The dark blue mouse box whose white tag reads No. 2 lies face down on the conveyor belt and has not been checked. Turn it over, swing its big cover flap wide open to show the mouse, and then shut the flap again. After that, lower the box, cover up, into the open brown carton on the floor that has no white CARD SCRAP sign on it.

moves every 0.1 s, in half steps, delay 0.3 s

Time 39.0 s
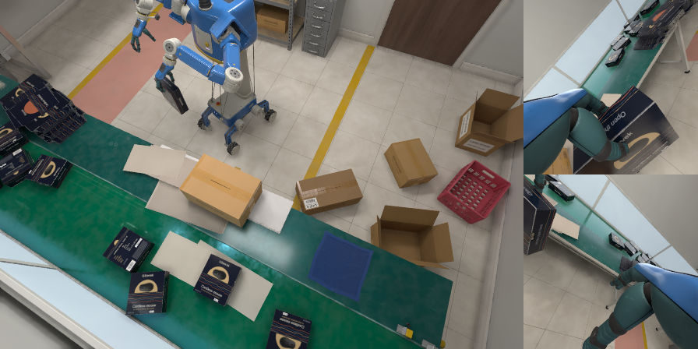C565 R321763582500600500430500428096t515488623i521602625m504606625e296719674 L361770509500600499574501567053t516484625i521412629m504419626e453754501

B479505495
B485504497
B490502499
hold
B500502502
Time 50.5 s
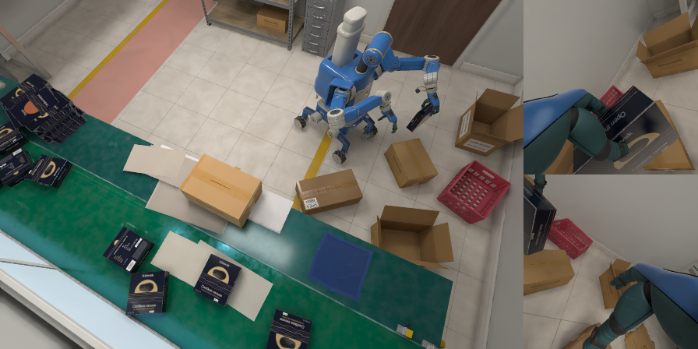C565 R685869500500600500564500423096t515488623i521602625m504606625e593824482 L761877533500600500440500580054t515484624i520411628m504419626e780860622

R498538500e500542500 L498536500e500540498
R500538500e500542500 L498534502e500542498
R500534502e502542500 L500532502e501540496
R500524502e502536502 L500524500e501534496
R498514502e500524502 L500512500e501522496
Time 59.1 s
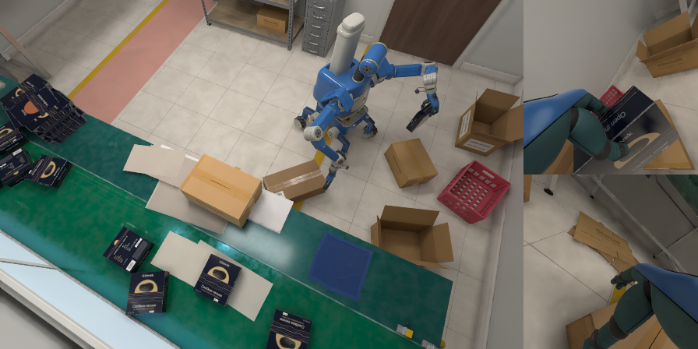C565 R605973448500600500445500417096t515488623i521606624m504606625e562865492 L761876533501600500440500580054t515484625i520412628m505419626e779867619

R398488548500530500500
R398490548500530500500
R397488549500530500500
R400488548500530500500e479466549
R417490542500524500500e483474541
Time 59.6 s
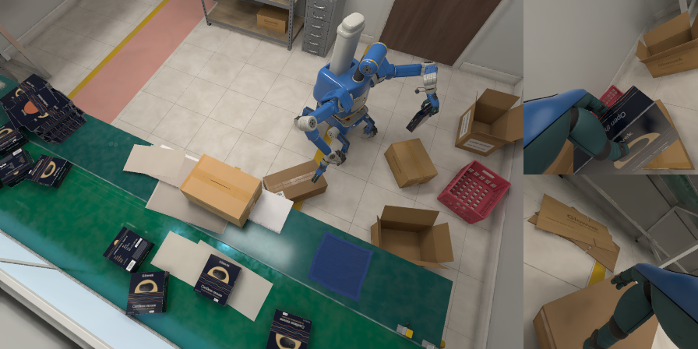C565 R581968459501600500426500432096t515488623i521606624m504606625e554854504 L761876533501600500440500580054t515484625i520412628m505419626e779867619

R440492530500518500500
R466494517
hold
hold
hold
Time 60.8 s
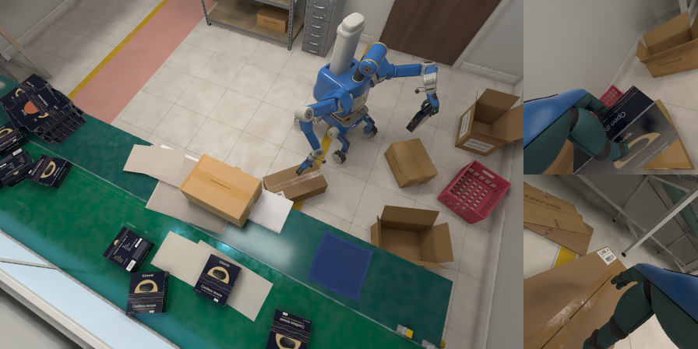C565 R560966469501600500413500450096t515488623i521606624m504606625e550848513 L761876533501600500440500580054t515484625i520412628m505419626e779867618

R500496502
hold
L498500500502498500500
L493506494505492503500e499490487
L488512487509484508500e496480479
L485518483512476511500e493472466
L484526478515464516500e491468457
L481532473518450522500e486460450
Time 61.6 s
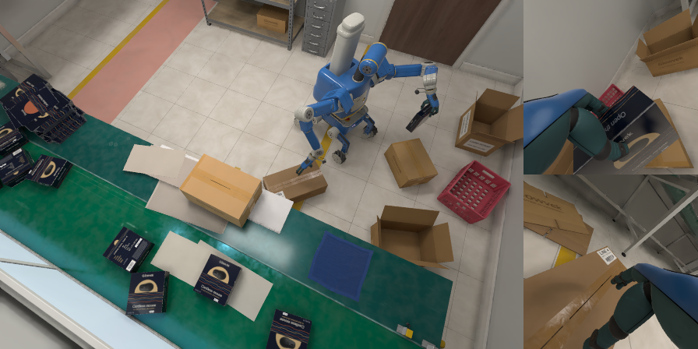C565 R560966469500600500413500450096t515488623i521606624m504606625e550848513 L760877532499600502437497578054t515484625i520411628m505419626e779865616

L482538471520436529500e483458447
L486540470519424535500e480460449
L494536472514418538500e484468462
L499532475508414541500e487472477
L507528479502416539500e493480494
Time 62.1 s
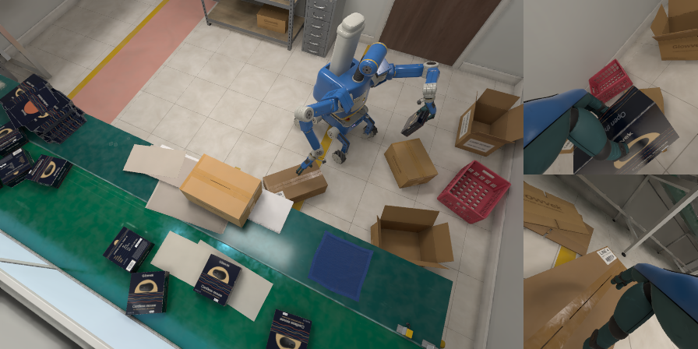C565 R560966469500600500413500450096t515488623i521606624m504606625e550848513 L755886526476596513414473544054t515484625i520411628m505419626e775855604

L514524483497422534500e498486510
L517518487494430529500e501490515
L516510493491446521500e502492519
L513504497493462515500e502494517
L507500497496480507500t500485497i501498499m500512497e501496513
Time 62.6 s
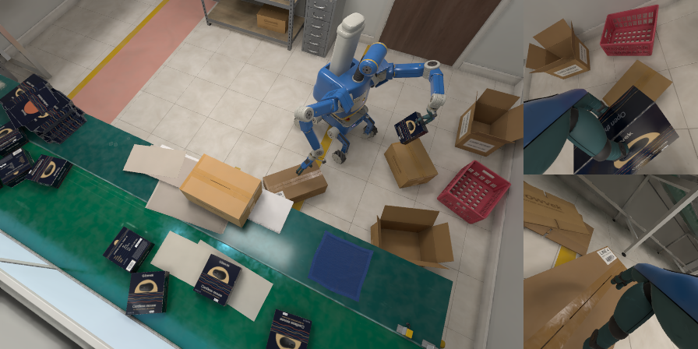C565 R560966469500600500413500450096t515488623i521606624m504606625e550848513 L755894519445583487420444480054t515484625i520411628m505419626e773851603

L502498500497492503500
hold
hold
hold
hold
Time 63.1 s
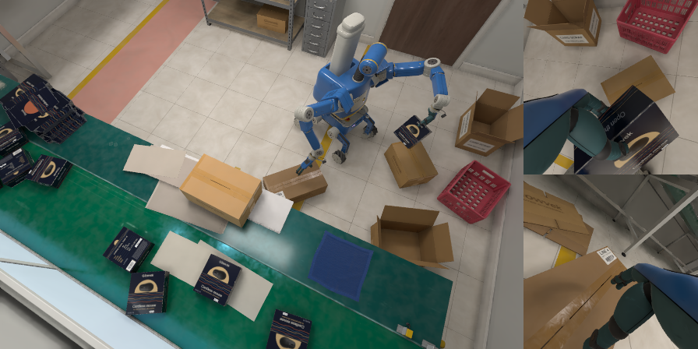C565 R560966469501600500413501450096t515488623i521606624m504606625e550848513 L756895517443577471432436465053t516484624i521412629m504419625e774850605

B501499499
B507494492
B518486478
B530476464
B538468454
B541464449
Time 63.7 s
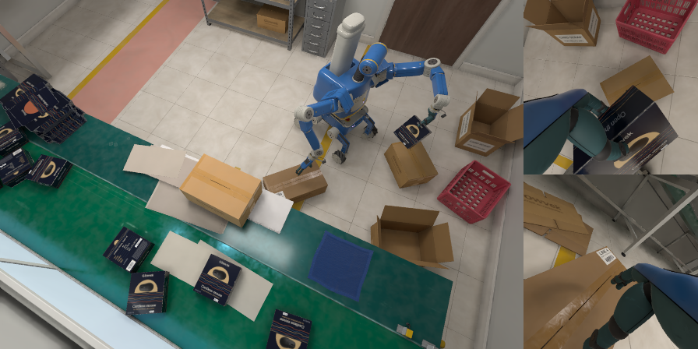C565 R558965468500600500413500451096t515488623i521606624m504606625e548848511 L755895513442576471431435467053t516484624i521412629m504419625e774850597

B540465449
L500494502 B536470454
B527479467
B515489481
B507497492
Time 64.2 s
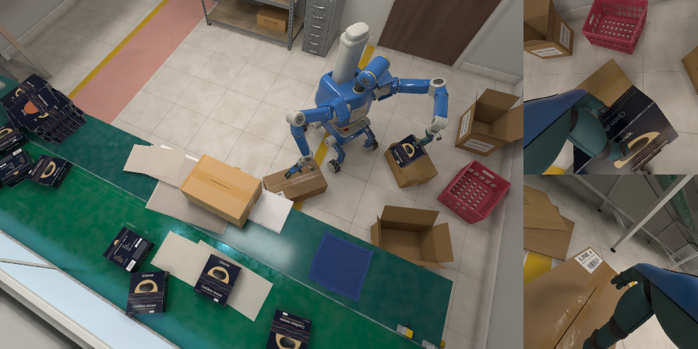C565 R534966458501600500405501468096t515488623i521606624m504606625e531848503 L735895467438577482426436479053t516484624i521412629m504419625e769850546

B508502495
B517503492
B528503487
B537504482
B545505477
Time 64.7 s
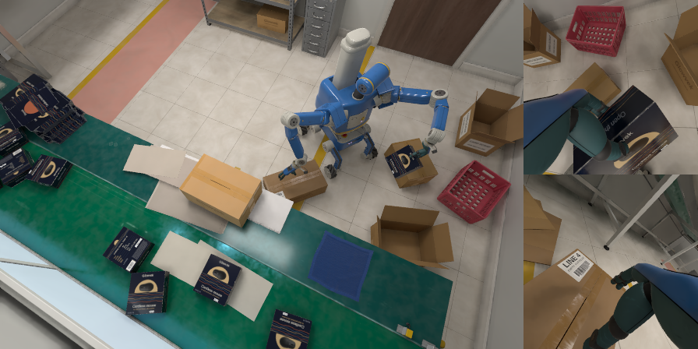C565 R528966456501600500404500473096t515488623i521606624m504606625e529847500 L730895453437577486425436483053t516484624i521412629m504419625e769850533

B552506474
B558506471
B563507468
B567507466
B568507465
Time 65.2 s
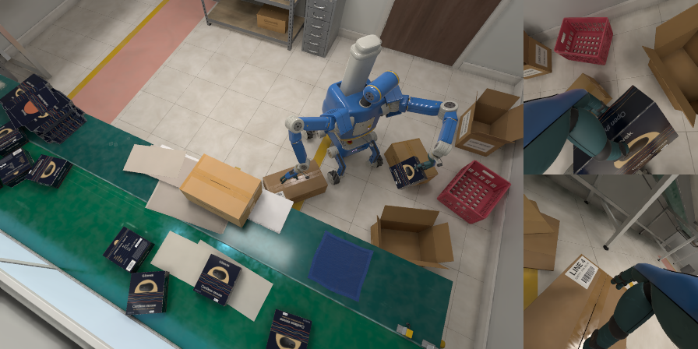C565 R531966445501600500402500481096t515488623i521606624m504606625e537848488 L732895426436577491424436489053t516484624i521412629m504419625e778850500

B568507465
B568507465
B566507466
B562507468
B558506471
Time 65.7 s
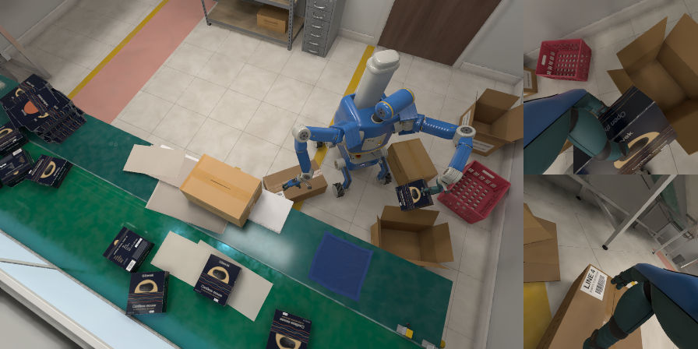C565 R534966429500600500400500494096t515488623i521606624m504606625e546848471 L731895384436577499423436499053t516484624i521412629m504419625e787850450

B552506474
B544505477
B535504482
B527503486
B518502491
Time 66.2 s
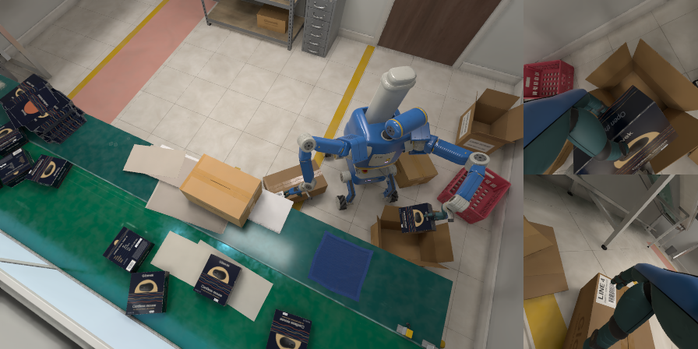C565 R536966414500600500400500505096t515488623i521606624m504606625e551848456 L726895348436577507424436508053t516484624i521412629m504419625e789850410

B508501496
hold
hold
hold
hold
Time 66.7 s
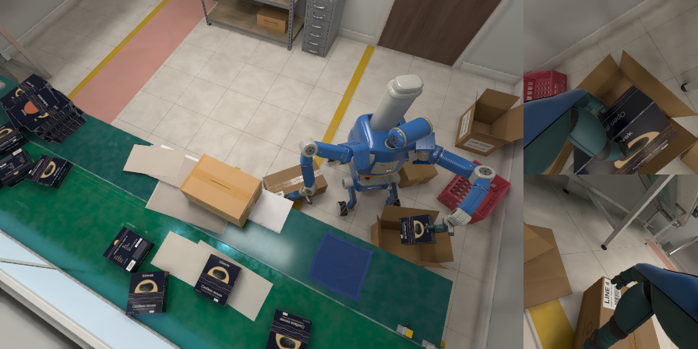C565 R536966409500600500400500509096t515488623i521606624m504606625e553848451 L724895336436577509424436511053t516484624i521412629m504419625e789850398

hold
hold
hold
hold
hold
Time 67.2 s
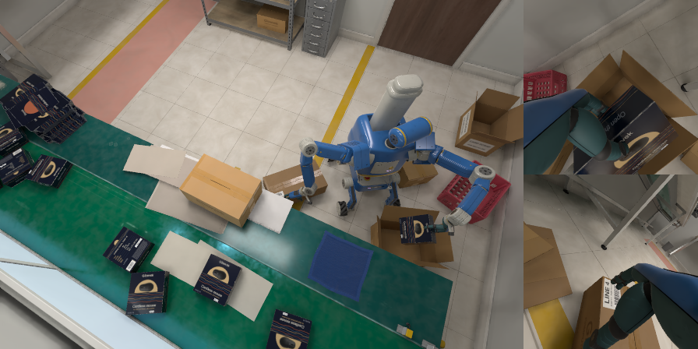C565 R536966409500600500400500509096t515488623i521606624m504606625e553848451 L724895336436577509424436511053t516484624i521412629m504419625e789850398

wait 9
Lt498485498
hold
hold
hold
hold
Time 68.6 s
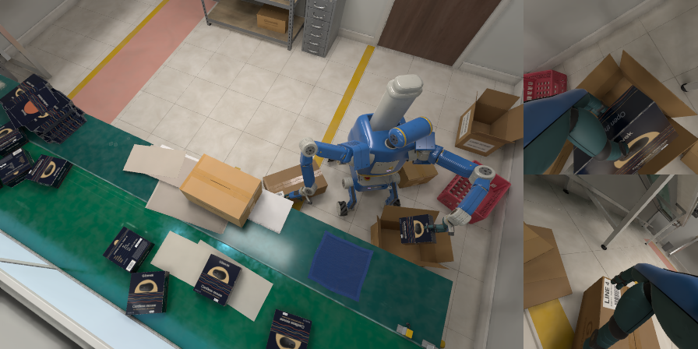C565 R536966409500600500400500509096t515488623i521606624m504606625e553848451 L724895336436577509424436511053t515484625i521412629m504419625e789850398

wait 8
Lt500485498i500497499
hold
hold
L502516502
L503540503
L506568501
L508586502
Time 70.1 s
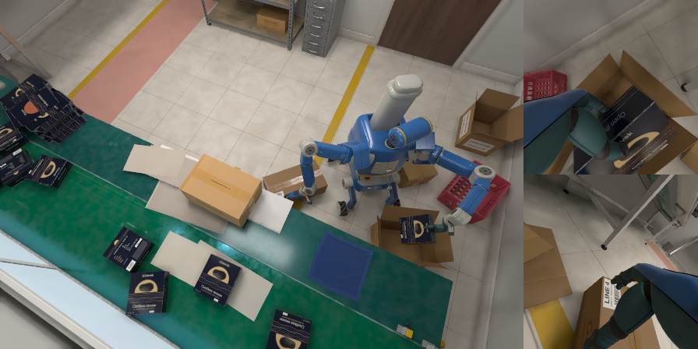C565 R536966409500600500400501509096t515488623i521606624m504606625e553848451 L724896336436577509424436511053t515484625i521412629m504419625e789850398

L507596504
L505598503
L505596503e505538495
L503596503e500536492
L503594503500498500500
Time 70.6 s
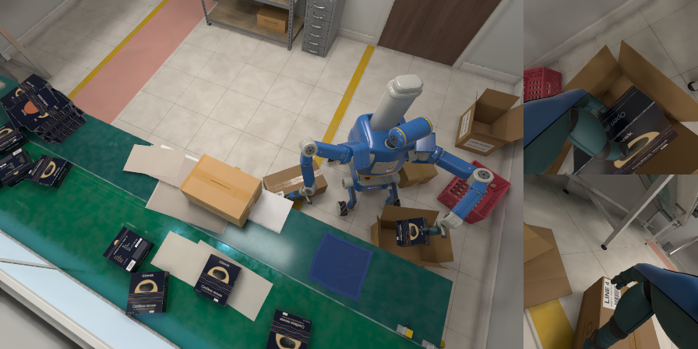C565 R536966409500600500400500509096t515488623i521606624m504606625e553848451 L725918336436577509424436510053t516484625i521412629m504419625e792860398

L502596502
L502596500
L502594500
L502592500
L502592500e488544489
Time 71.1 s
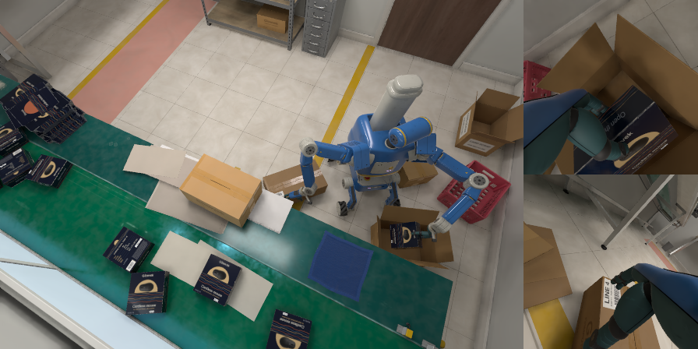C565 R536966409500600500400500509096t515488623i521606624m504606625e553848451 L726943337436577509424436510053t516484625i521412629m504419625e791870396

L500592500
L500590500
L502588502
L502586502
L500582500
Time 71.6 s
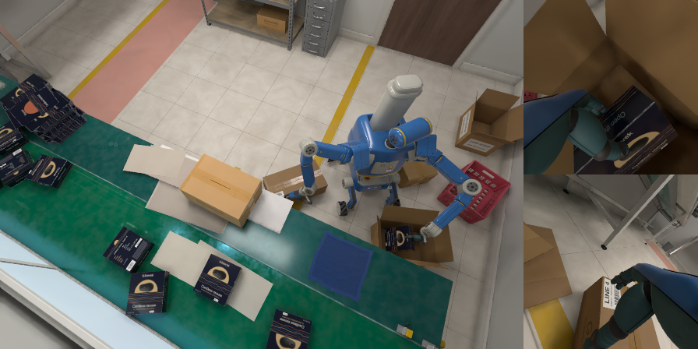C565 R536966409500600500400500509096t515488623i521606624m504606625e553848452 L726968337436577509424436510053t516484625i521412629m504419625e788883393

L500578500e478544495
L500568500e478538495
L502554500e484532499
L500536500e488524499
L502518500
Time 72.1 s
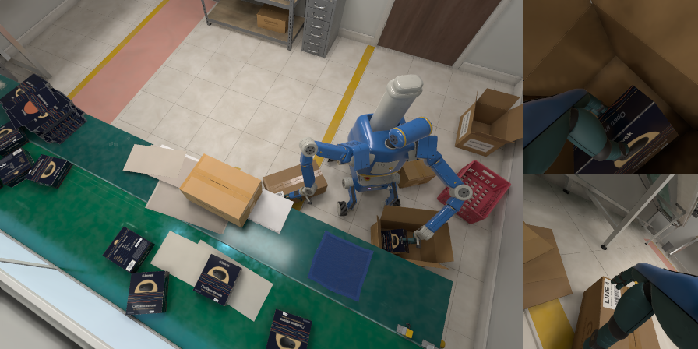C565 R536966409500600500400500509096t515488623i521606624m504606625e553848451 L726989337436577509424436510053t516484625i521412629m504419625e783895392

hold
hold
L500496500
hold
hold
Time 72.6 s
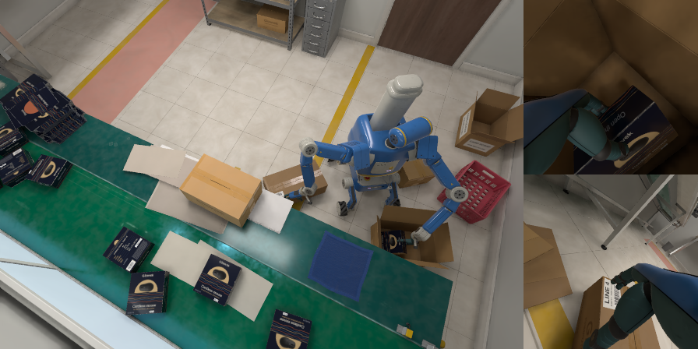C565 R536966409500600500400500509096t515488623i521606624m504606625e553848451 L726994337436577509424436510053t516484625i521412629m504419625e781898392

hold
hold
L500496498
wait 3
L500496500
L500498500t500491499i500498500m500507499
L500500500t500498500i500499500m500501500
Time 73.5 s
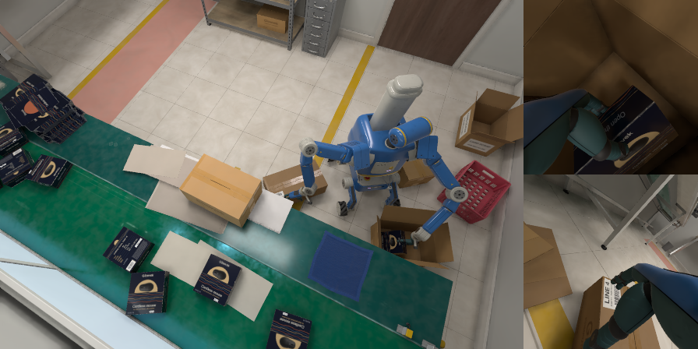C565 R536966409500600500400500509096t515488623i521606624m504606625e553848451 L726995336436577509424436510053t516484625i521412629m504419625e781898391

L502502500t500502500i500498500m500498500
L502502498t500504500m500497500
L504506499t500512500i500497500m500490500
L504510501t500526498i500491498m500476499
L506512501t500524498i500486497
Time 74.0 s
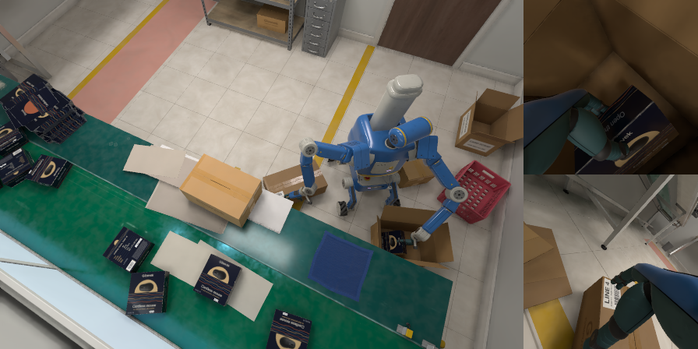C565 R536966409500600500400500509096t515488623i521606624m504606625e553848451 L726995336436577508424436510057t516485625i521410628m504417626e781899391

L506516501i500485496m500488499
L506518499t500505499i500488496
L506520499i500492497
L506522499
L508524500
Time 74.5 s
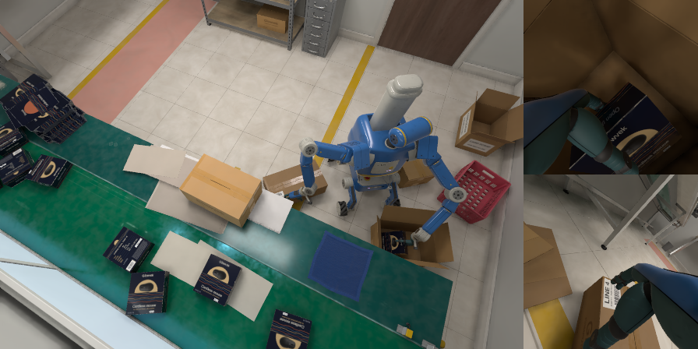C565 R536966409500600500400500509096t515488623i521606624m504606625e553848451 L727999336436577509424436510096t516512623i521395624m504394625e780901392

L508526500i500501500
L510528500i500502501
L511528498i501503501
L511530498i501504501
L511532498i500504501
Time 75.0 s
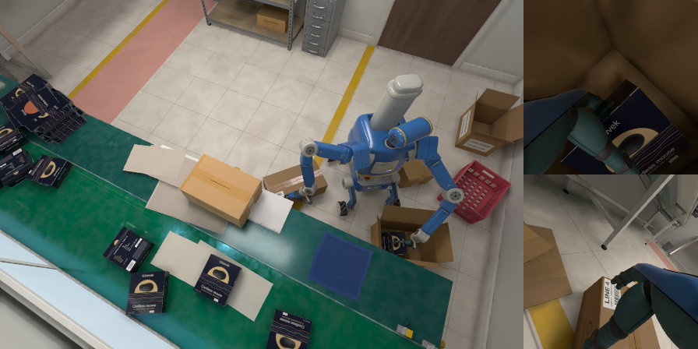C565 R536966409500600500400500509096t515488623i521606624m504606625e553848451 L729999336436577509424436510096t516512623i521389622m504394625e778906393

L511530498i500503501
L511528498
L508524500i500502501
L506518499
L504508501i500502500
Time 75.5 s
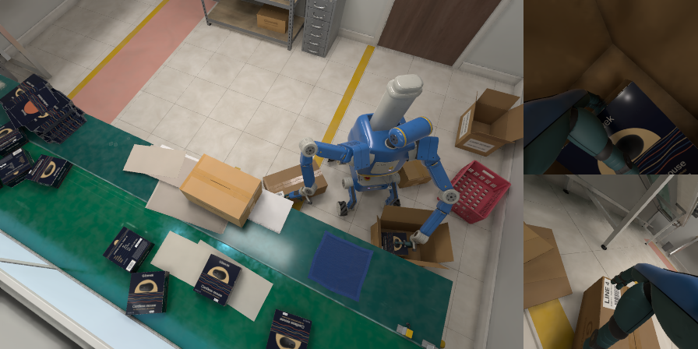C565 R536966409500600500400500509096t515488623i521606624m504606625e553848451 L732999335436576509424436510096t516512623i522394623m504394625e775912394

Li499503501
Li499500500
Li500498500
hold
hold
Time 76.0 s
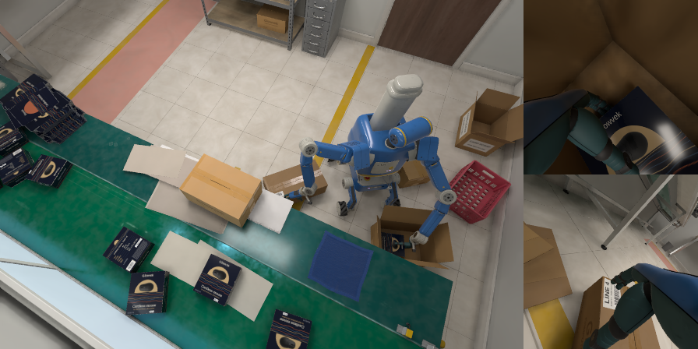C565 R536966409500600500400500509096t515488623i521606624m504606625e553848451 L733999335436577509424436510096t516512623i521395624m504394625e774913394

L506498499e501494496
L513498497
L521496496
L525496497
L529496496
L529494496
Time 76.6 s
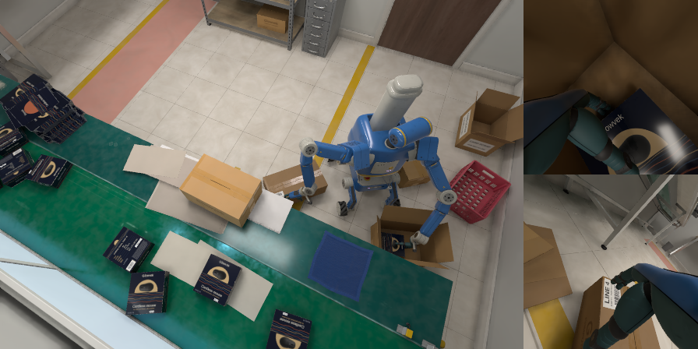C565 R536966409500600500400500509096t515488623i521606624m504606625e553848451 L735999335436577509424436510096t516512623i521394624m504394625e775913394

L519484498
L508472500
L498462500
L496456501
L492450500
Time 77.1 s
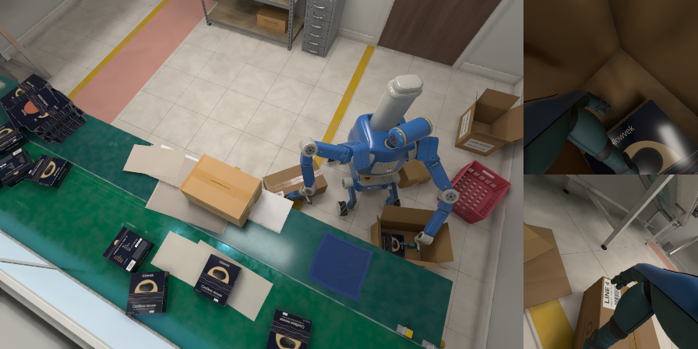C565 R536966409500600500400500509096t515488623i521606624m504606625e553848451 L740999334436577509424436510096t516512623i521394624m504394625e778911395

L494446501
L494442501e521458498
L494436501
L493432503
L493426503
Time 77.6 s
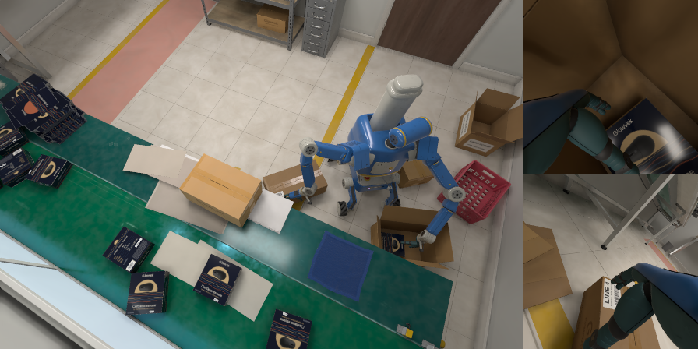C565 R536966409500600500400500509096t515488623i521606624m504606625e553848451 L739999334436577508424436510096t516512623i521394624m504394625e783903395

L496418501
L498414502
L500412502e521448507
L500410500e516446503
L502410500
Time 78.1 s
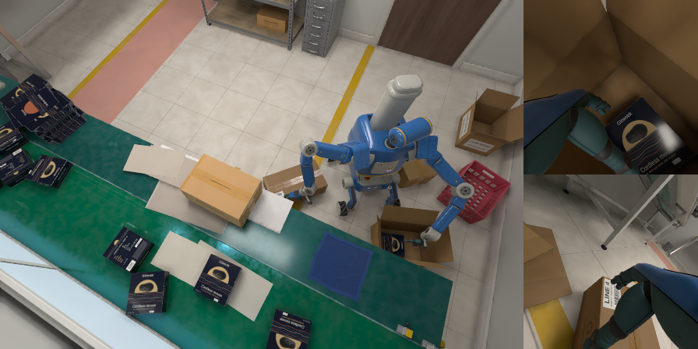C565 R536966409500600500400500509096t515488623i521606624m504606625e553848451 L738984335436577508424436510096t516512623i521394624m504394625e789891396

L500408500
L500408500
L500404500
L502402500
L500400502
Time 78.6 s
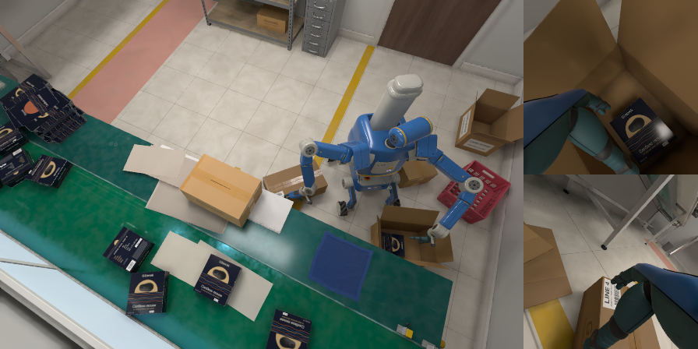C565 R536966409500600500400500509096t515488623i521606624m504606625e552848451 L737961335436577508424436510096t516512623i521394624m504394625e794879398

L500398502e504448509
L502396500
L502394500
L500396500
L500410502
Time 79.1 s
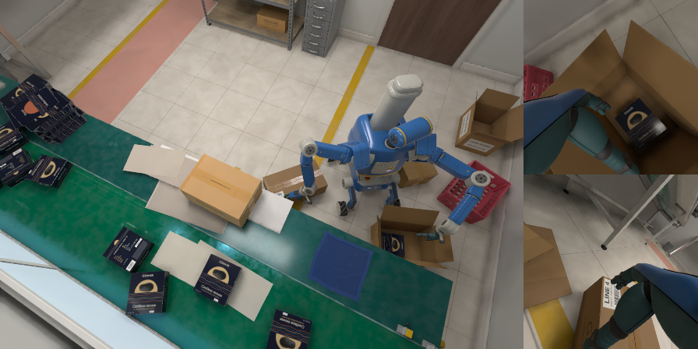C565 R536966409501600500400501509096t515488623i521606624m504606625e553848451 L738936335436577508424436510096t516512623i521394624m504394625e796866401

L500434502
L500464500
L502486500
hold
hold
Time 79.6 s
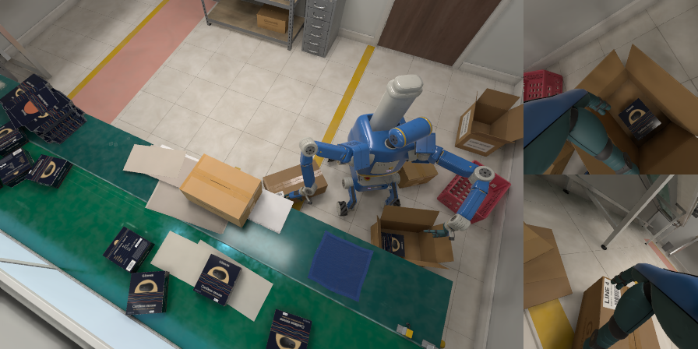C565 R536966409500600500400500509096t515488623i521606624m504606625e553848451 L738917335436577508424436510096t516512623i521394624m504394625e796859403

hold
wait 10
B496499501
B488499502
B479498503
L502496502 B472497504
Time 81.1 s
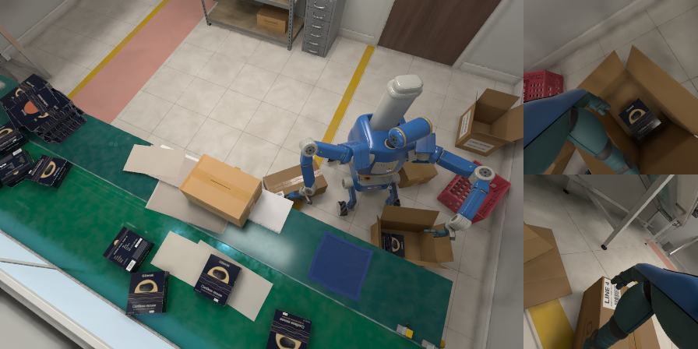C565 R536966410500600500400500508096t515488623i521606624m504606625e553848452 L738918335436577509424436510096t516512623i521394624m504394625e796859403

B465495506
B458494507
B452494508
B447494509
B442493509
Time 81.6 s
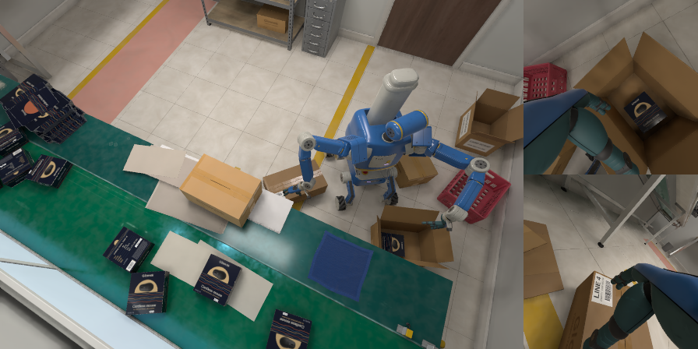C565 R533966423500600500400500507096t515488623i521606624m504606625e549848466 L737918352436577507424436508096t516512623i521394624m504394625e794859421

B438492510
B433491511
B431491511
B430491511
B428491512
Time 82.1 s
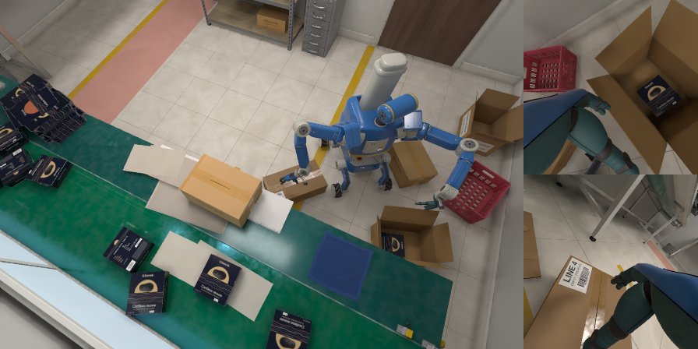C565 R528966449500600500400500503096t515488623i521606624m504606625e543848492 L734918386436577505424436505096t516512623i521394624m504394625e789859457

B428491512
B431491512
B432491511
B435492511
B437492510
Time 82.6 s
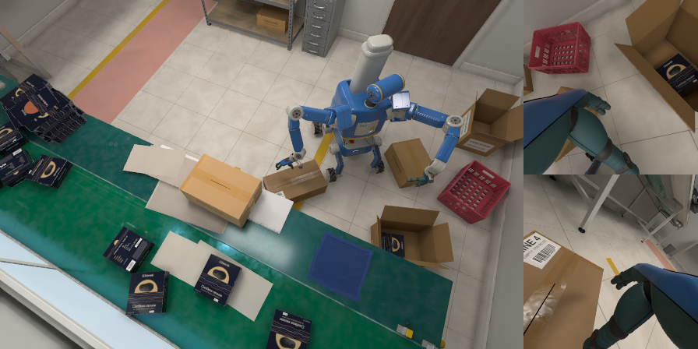C565 R521966480500600500400500499096t515488623i521606624m504606625e533848524 L729917426436577502424436502096t516512623i521394624m504394625e781859500

B442493509
B447493509
B453494508
B459495507
B466496506
